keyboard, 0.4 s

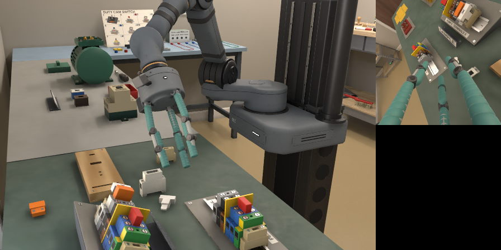R -12 336 714, 28 70 -66, -93 3 -37, 56. Base. Camera 437, 0 35 94, 100 -1 0

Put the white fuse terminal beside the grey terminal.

> a36 r3 w21 i2 e10 l11 x1
